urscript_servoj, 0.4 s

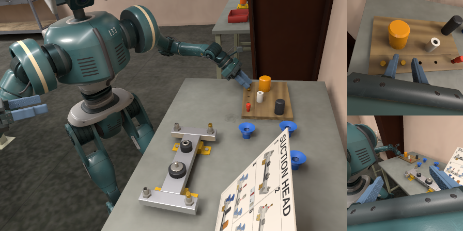R joints 2 51 37 120 -42 91 -52, 303 -274 1187, 11 98 -18, 98 -7 20, 110. L joints -42 41 39 124 -145 54 25, 350 524 903, 69 28 -67, 38 -93 0, 31. Torso joints 417. Base. Camera 984 -350 1500, -67 48 -57, 64 75 -13
servoj([0.0409, 0.8831, 0.6468, 2.0910, -0.7338, 1.5805, -0.9120]) # right
rq_move(0) # right
servoj([-0.7319, 0.7080, 0.6830, 2.1649, -2.5280, 0.9353, 0.4367]) # left
rq_move(183) # left
set_torso([0.417])
set_base([0.000, 0.000, 0.0000])

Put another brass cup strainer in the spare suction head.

servoj([-0.7076, 0.6937, 0.6328, 2.1193, -2.5588, 0.8930, 0.4259]) # left
set_base([0.000, 0.000, 0.0001])
